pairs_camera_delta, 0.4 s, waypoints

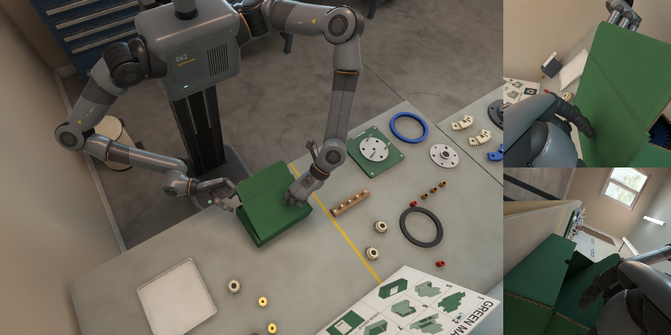R -57 124 970, 71 70 -13, 71 -69 17, 18, tips 17 22 123, 26 70 125, 6 44 75, -13 41 67. L 156 108 971, 3 55 83, 79 -52 32, 22, tips 17 -21 123, 26 -76 126, 6 -44 75, -13 -40 66. Base. Camera 1892, 2 -47 -88

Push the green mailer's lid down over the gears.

R: position x=-45 y=+11 z=-15 rotation rx=+5.3 ry=-1.1 rz=+2.9 grip=+3 thumb thumb_x=+0 thumb_y=-2 thumb_z=+0 index index_x=+0 index_y=+2 index_z=+0 middle middle_x=+0 middle_y=+0 middle_z=+0 ring ring_x=+0 ring_y=+0 ring_z=-1 | L: position x=-3 y=+2 z=+11 rotation rx=+0.1 ry=+0.1 rz=+0.0 grip=-1 thumb thumb_x=+0 thumb_y=+0 thumb_z=+0 index index_x=+0 index_y=+3 index_z=+0 middle middle_x=+0 middle_y=+0 middle_z=+0 ring ring_x=+0 ring_y=+0 ring_z=+0 | base forward=+0 left=+0 turn_left=+0.0
